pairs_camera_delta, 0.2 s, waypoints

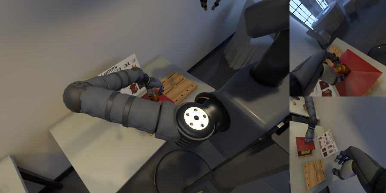R 313 -430 750, 0 61 79, -100 -4 4, 20, tips 15 30 124, 21 64 126, 4 65 125, -12 65 121, -27 67 109. L 58 -10 896, 0 61 79, -88 37 -29, 37, tips 15 -21 125, 24 -73 126, 7 -73 126, -10 -41 66, -21 -39 59. Base. Camera 1795, 0 -61 -79

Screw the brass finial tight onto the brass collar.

R: position x=+1 y=+0 z=+1 grip=-1 thumb thumb_x=+0 thumb_y=+0 thumb_z=+0 index index_x=+0 index_y=+0 index_z=+0 ring ring_x=+0 ring_y=+0 ring_z=+0 | L: position x=+1 y=+1 z=+0 rotation rx=+0.2 ry=-7.7 rz=-10.0 grip=+1 thumb thumb_x=+0 thumb_y=+0 thumb_z=+0 index index_x=+0 index_y=+0 index_z=+0 middle middle_x=+0 middle_y=+0 middle_z=+0 ring ring_x=+0 ring_y=+0 ring_z=+0 little little_x=+0 little_y=+0 little_z=+0 | base forward=+0 left=+0 turn_left=+0.0
